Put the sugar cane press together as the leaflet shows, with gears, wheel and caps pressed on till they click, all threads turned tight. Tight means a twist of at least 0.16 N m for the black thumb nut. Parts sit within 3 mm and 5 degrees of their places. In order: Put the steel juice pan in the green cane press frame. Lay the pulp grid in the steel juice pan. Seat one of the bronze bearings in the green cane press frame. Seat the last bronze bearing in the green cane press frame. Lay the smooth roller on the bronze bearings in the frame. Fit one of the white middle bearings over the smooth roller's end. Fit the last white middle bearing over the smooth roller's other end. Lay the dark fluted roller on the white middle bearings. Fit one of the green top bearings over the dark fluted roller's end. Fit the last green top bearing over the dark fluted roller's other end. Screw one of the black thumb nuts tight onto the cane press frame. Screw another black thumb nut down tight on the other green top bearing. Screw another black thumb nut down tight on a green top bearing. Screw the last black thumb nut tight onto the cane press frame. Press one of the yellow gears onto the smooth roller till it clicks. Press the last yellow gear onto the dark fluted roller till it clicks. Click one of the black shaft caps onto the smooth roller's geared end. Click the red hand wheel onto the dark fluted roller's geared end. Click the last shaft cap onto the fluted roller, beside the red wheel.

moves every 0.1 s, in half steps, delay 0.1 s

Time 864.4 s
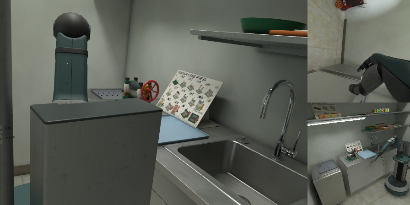C515 R410602543534573560413500549029t515517624i515577625m507544574e441505435

B549500492
B552500491
B555500491
B558499491
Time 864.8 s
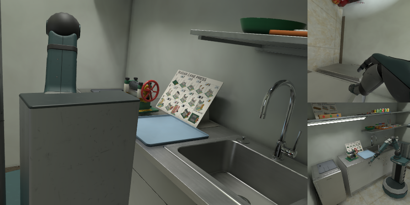C515 R401602560535573559414500551029t515517624i515577625m507544574e429505452

B561499490
B563499491
B566500492
B568499491
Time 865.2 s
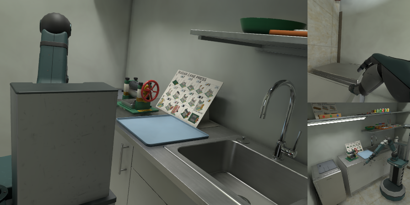C515 R390602583537573558415500553029t515517624i515577625m507544574e415505473

B569499489
B572499489
B572499490
B574499489
